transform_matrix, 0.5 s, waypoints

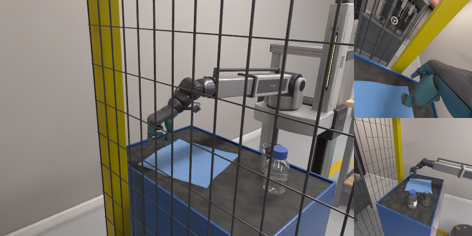R 884 -20 88, 18 -2 -98, 95 -27 18, 22, tips 21 19 123, 21 82 124, 6 29 87, -8 26 68, -19 29 65. Camera 1462 731 519, -63 -70 -34, -75 67 1
matrix: 0.269 0.947 0.177 0.884 0.963 -0.269 -0.025 -0.020 0.024 0.177 -0.984 0.088; gripper: 0.022; thumb: 0.021 0.019 0.123; index: 0.021 0.082 0.124; middle: 0.006 0.029 0.087; ring: -0.008 0.026 0.068; little: -0.019 0.029 0.065

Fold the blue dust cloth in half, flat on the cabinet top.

matrix: 0.489 0.872 -0.025 0.914 0.872 -0.489 0.013 -0.054 -0.001 -0.028 -1.000 0.079; ring: -0.009 0.026 0.069; little: -0.017 0.029 0.064
